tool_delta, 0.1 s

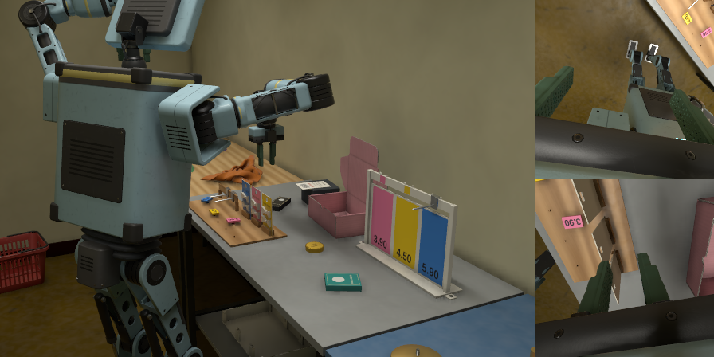R -5 524 1961, 1 100 -2, 91 0 42, 30. L -456 188 2078, 0 100 0, 84 0 -54, 110. Base. Camera 747, 0 28 96, 100 0 0

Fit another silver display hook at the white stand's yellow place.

R548489519500500500500 L500500501500500500500 B500500500
